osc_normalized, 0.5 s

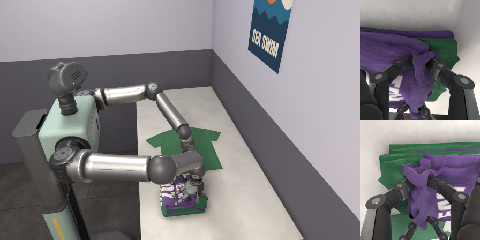R 563 -120 890, -2 18 -98, -100 -1 2, 15, tips 0 -17 145, 23 94 137, 0 15 146, -23 96 135. L 565 16 890, 1 -6 -100, 100 1 1, 13, tips 0 17 144, 23 -93 136, 0 -14 145, -23 -94 136. Base. Camera 361 -995 1939, 13 83 -54, 99 -17 -1

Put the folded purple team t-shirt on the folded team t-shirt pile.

[0.041, 0.003, -0.004, 0.000, 0.000, 0.000, 0.39, 0.000, -0.045, 0.000, 0.000, -0.006, 0.005, 0.000, 0.062, 0.006, 0.000, 0.024, -0.026, 0.040, -0.001, -0.007, 0.000, 0.000, 0.000, 0.38, 0.000, 0.037, 0.002, 0.000, -0.024, -0.016, 0.000, -0.071, 0.004, 0.000, -0.020, -0.022, 0.000, 0.000, 0.000]
